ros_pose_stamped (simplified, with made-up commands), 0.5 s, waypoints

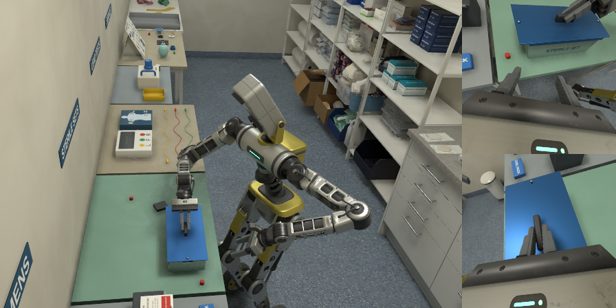R 465 15 108, 34 68 -64, 89 -45 0, 14. L 359 239 128, 49 -59 -64, -77 -64 0, 70. Base. Camera 1154 1161 1348, -52 -66 -54, -81 57 8
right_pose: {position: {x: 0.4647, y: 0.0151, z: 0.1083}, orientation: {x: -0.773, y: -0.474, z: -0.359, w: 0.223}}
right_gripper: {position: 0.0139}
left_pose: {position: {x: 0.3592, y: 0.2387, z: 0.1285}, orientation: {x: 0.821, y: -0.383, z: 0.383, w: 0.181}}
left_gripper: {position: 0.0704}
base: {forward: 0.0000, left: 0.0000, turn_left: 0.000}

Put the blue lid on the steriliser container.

right_pose: {position: {x: 0.4641, y: 0.0149, z: 0.1023}, orientation: {x: -0.772, y: -0.474, z: -0.360, w: 0.223}}
right_gripper: {position: 0.0000}
left_pose: {position: {x: 0.3584, y: 0.2399, z: 0.1276}, orientation: {x: 0.823, y: -0.384, z: 0.378, w: 0.178}}
base: {forward: 0.0001, left: 0.0000, turn_left: 0.000}
